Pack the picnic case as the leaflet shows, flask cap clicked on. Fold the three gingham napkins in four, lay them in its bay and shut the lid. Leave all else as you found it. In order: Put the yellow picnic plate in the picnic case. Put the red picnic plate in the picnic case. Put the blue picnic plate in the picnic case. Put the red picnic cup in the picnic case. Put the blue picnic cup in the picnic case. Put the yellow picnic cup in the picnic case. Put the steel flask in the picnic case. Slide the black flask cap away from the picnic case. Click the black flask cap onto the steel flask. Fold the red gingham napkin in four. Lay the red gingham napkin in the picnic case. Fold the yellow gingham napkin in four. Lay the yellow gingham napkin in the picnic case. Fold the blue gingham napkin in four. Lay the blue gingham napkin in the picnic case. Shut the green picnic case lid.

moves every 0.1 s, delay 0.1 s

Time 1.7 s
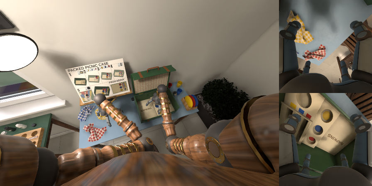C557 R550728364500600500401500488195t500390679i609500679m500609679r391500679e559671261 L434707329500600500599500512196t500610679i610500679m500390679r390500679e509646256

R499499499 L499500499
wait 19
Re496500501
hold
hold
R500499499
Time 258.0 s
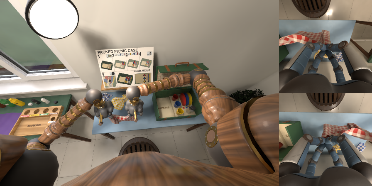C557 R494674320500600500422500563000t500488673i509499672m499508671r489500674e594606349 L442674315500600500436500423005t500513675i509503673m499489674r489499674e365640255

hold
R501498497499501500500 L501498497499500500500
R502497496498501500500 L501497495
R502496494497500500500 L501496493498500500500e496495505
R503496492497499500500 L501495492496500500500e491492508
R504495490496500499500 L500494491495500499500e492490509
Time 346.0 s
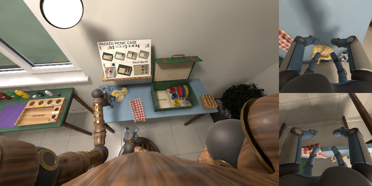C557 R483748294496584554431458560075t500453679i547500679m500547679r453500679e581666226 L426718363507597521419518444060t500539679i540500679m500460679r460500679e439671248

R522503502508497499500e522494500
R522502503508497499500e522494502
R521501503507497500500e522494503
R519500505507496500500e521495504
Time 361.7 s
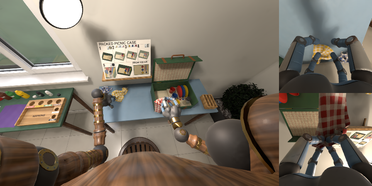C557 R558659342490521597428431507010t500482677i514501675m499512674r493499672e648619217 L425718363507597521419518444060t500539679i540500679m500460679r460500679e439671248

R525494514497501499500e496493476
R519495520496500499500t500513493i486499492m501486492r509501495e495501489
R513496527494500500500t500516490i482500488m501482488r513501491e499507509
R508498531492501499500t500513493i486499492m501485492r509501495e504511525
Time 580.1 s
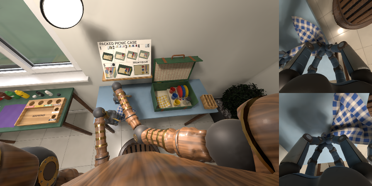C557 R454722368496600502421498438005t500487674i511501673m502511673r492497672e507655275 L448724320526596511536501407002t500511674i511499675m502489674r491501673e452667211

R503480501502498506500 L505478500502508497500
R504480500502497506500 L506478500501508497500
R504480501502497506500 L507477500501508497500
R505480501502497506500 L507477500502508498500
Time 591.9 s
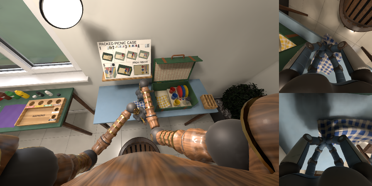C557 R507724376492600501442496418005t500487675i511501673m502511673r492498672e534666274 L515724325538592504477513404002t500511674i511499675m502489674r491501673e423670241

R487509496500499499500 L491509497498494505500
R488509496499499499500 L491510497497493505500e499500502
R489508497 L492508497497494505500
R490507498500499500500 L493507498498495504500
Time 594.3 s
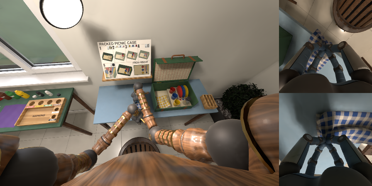C557 R496732374495600499446497416005t500487675i511501673m502511673r492498672e532665275 L507732323524597502493504400002t500511674i511499675m502489674r491501673e423670241

Re507501505
Re507501505
hold
Re506500505
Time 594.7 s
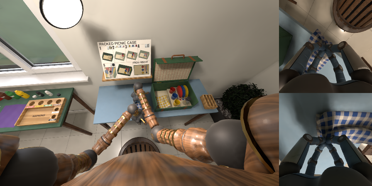C557 R496732374495600499446497416005t500487675i511501673m502511673r492498672e536666276 L507732323524597502493504400002t500511674i511499675m502489674r491501673e423670241

hold
R501501500e505500504 L499500499
R499501499 L498501499500499501500
R498502499500501500500 L497503499500498501500
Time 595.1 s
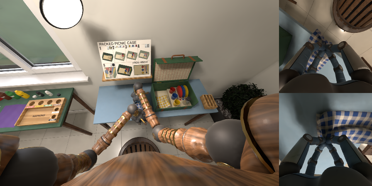C557 R496732374495600500446497416005t500487675i511501673m502511673r492498672e538666277 L506732323524597502494504400002t500511674i511499675m502489674r491501673e423670241

R496503499 L496504498499497502500
R495505499500501499500 L495504498499497503500
R495506498500502499500 L495505499499497503500
R495506498 L494506498499496503500
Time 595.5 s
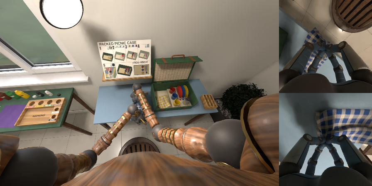C557 R494735374496600499444497417005t500487675i511501673m502511673r492498672e538666278 L504734323521598502498503400002t500511674i511499675m502489674r491501673e423670241

R495505499500501500500 L494507498499495504500
R495505499500501499500 L495507498499496504500
R496506499501501499500 L497506499499496504500
R497505499501501499500 L498504499499496504500
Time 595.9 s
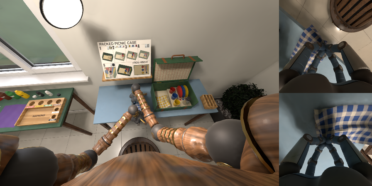C557 R492737374497600499442498418005t500487675i511501673m502511673r492498672e536665279 L501738322515599502504501400002t500511674i512499675m502490674r491501673e424670241

R499504499 L499504498499497503500
R499502499 L500503498500498502500
R499502499e502500505 L500502499500499502500
Re502500505
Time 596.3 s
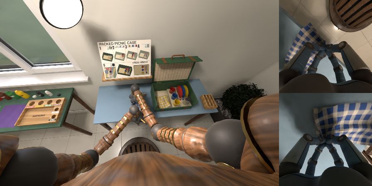C557 R491739374497600500442498419005t500487675i511501673m502511673r492498672e536665279 L501739322511599501508500400002t500511674i512499675m502490674r491501673e426670241

R501500500500501500500
R500499499
hold
hold
hold
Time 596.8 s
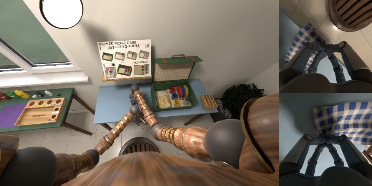C557 R491740374498600500441498419005t500487675i511501673m502511673r492498672e537665279 L501739322510599501508500400002t500511674i512499675m502490674r491501673e426670242

hold
Rt500518487i473499480m498474481r523502482 Lt500480486i468501474m498530476r529499477
Rt500513492i480499487m498481488r516502489 Lt500489493i479501486m498519488r518499488
Rt500511493i482499489m498484490r514502491 Lt500504501i500501499m498499500r497499501
Rt500505497i491499495m498492496r505502497 Lt500511504i510501503m498489504r487499505
Rt500496502i504499502m498504503r493502504 Lt500511505i512500504m498487505r485499506
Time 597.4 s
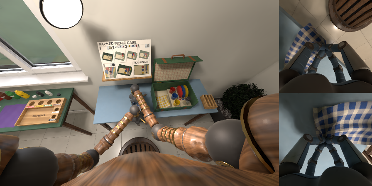C557 R491740374498600500441498419006t500486675i512501674m502512673r491498673e537665279 L501739322510599501508500400006t500514675i512500675m500489674r490500674e426670242

Rt500492503i510499505m498510505r487502506 Lt500508503m500490504r489500504
Rt500489503i514500505m499514505r484503506 Lt500505501i507500502m500494502r493500502
Rt500492502i511500503m499511503 Li503500500r497500500
Rt500497501i505500501m500505501r495500501 Lt500501500m500498500
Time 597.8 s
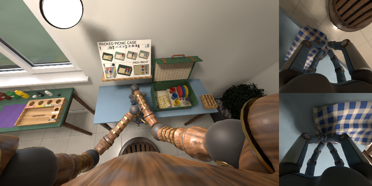C557 R491740374498600500441498419022t500478678i520500678m500520678r480500678e537665279 L501739322510599501508500400027t500524679i523500679m500477679r477500679e426670242

hold
Rt500498500i502500500m500501500r498500500 Lt500502500i502500500m500497500r498500500
Rt500498500r498500500
Lm500498500
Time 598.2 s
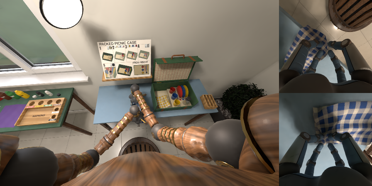C557 R491740374498600500441498419032t500474679i525500679m500526679r474500679e537665279 L501739322510599501508500400032t500526679i525500679m500474679r475500679e426670242

Rm500501500
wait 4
R501498499t500499500i501500500m500501500r499500500 L500498499t500501500i501500500m500499500r499500500
R501495499 L499495499500500499500
R500492499500501500500 L499490499
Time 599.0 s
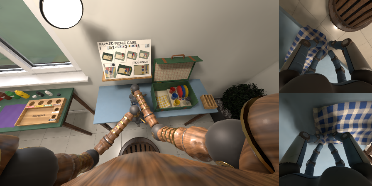C557 R491739374498600500441498419034t500473679i527500679m500527679r473500679e537665279 L501739322510599501508500400035t500527679i527500679m500473679r473500679e426670242

R499488499 L499485499501501499500i501500500
R499484499500502499500 L499481499501502499500
R500481499500503499500 L498479499500503499500
R500480499500503500500t500496500i504500500m500504500r496500500 L496479499500505498500t500502500i502500500m500498500r498500500e495499502
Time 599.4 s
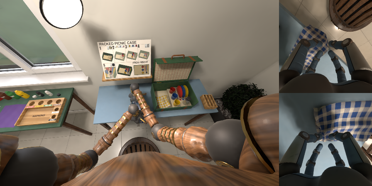C557 R491733374498600500439499421036t500472679i527500679m500528679r472500679e537665279 L500732322513599502506501400036t500528679i528500679m500472679r473500679e425670241

R501481497500505501500t500493500i507500500m500507500r493500500 L492483499501508498500
R502483496500507501500 L488487499502510499500r498500500
R504488495500509501500 L487490499502511500500
R505491494500510501500 L486492499502513500500
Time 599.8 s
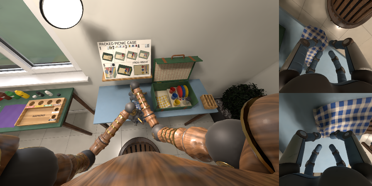C557 R491726373497600501432498427048t500466679i533500679m500534679r466500679e537666278 L496725322515599502493503400040t500530679i529500679m500471679r471500679e421669241

R505492494501510501500 L486493499502513499500
R505492494501510501500 L487492499502512499500
R505492493500510501500 L486492499502512500500
R505492493500510501500 L487492499502513500500
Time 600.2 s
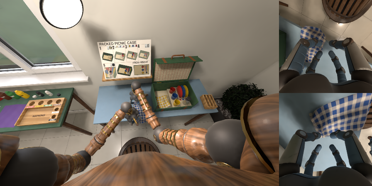C557 R493722370496600502421498438049t500465679i534500679m500534679r465500679e540667276 L490722322516599502474506404040t500530679i529500679m500471679r471500679e415668240

R505492494501510501500 L486493499502513500500e485496502
R504492494501510501500t500496500i504500500m500504500r496500500 L486493498502513500500
R504493493501510501500t500495500i505500500m500505500r495500500 L486492499502513499500
R506493493501510502500i505500500 L485493499502512499500
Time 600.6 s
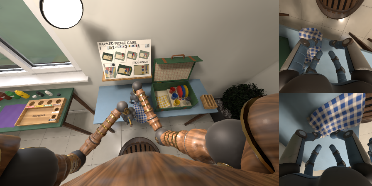C557 R495719368495600504414498450051t500465679i535500679m500535679r465500679e542668273 L484719322517599502457509410040t500530679i529500679m500471679r471500679e408666241

R506494492501510502500 L483495498502512500500
R506495491501510501500 L483495498502513501500
R507496491501510501500 L483495498502513501500e480492502
R507495492501510502500 L483495498502512500500e478491502
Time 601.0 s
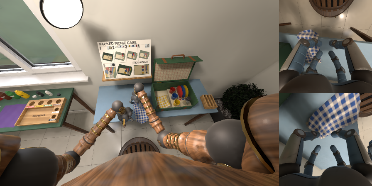C557 R497717365494600507407497464059t500461679i540500679m500539679r461500679e547669269 L476716322517598501440512421040t500530679i529500679m500471679r471500679e400663240

R507495491502510502500 L483495498502512500500
R507495491502510501500 L483494498503513500500
R507496491501510501500 L483494498503513500500
R506496491501510502500 L483495498502512501500
